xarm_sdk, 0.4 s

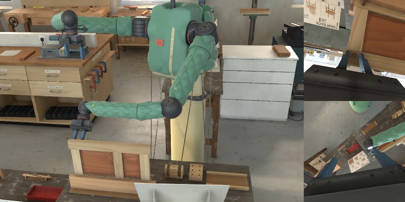R 640 -299 675, 0 0 -100, 0 100 0, 110. L 861 -125 282, 75 34 -56, -41 91 0, 30. Base. Camera 1814 1067 1231, -73 -53 -44, -57 82 -4
right.set_servo_cartesian([640.3, -298.8, 675.0, -180.0, -0.1, 180.0])
right.set_gripper_position(850)
left.set_servo_cartesian([861.2, -124.7, 282.2, 179.6, 55.6, -156.0])
left.set_gripper_position(235)
base.move(0.0, 0.0, 0.0)

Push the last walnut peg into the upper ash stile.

right.set_servo_cartesian([640.5, -298.7, 674.9, -179.9, -0.1, 180.0])
left.set_servo_cartesian([848.2, -130.4, 286.6, 179.6, 55.7, -155.8])
